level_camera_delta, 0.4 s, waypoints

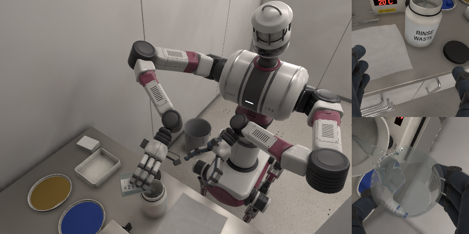R -120 705 447, -47 46 -75, 19 -78 -59, 70, tips 0 -46 145, 23 38 146, 0 42 146, -23 41 147. L 91 772 539, -69 54 -49, -58 -1 82, 122, tips 0 71 145, 23 -69 147, 0 -69 147, -23 -69 147. Camera 896, 0 68 73, 100 0 0

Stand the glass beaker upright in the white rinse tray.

R510496500495491519485t500524497i500487498m500487499r500486499 L500499500500501500499t500500500i500501500m500500500r500500500
